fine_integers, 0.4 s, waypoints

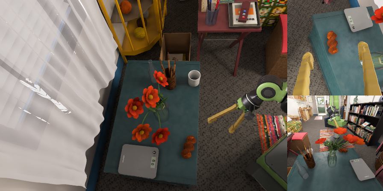R 541 351 293, 12 59 -80, 73 49 48, 96. Camera 433 668 1173, 45 -15 -88, -59 -79 -17
54067,35133,29318,-11971,-25840,-9327,9600

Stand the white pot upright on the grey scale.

62397,30784,24018,-12495,-30915,-7795,9600
